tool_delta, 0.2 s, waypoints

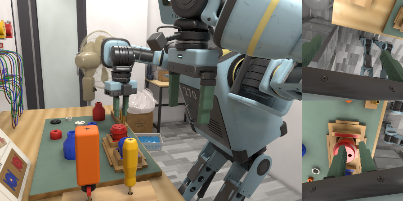R -101 254 769, 0 100 0, 78 0 63, 24. L 80 127 432, 1 100 0, -37 0 93, 110. Base. Camera 383, 1 25 97, 100 -5 0

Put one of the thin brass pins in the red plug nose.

R532531497500500423500 L500500500 B500500500
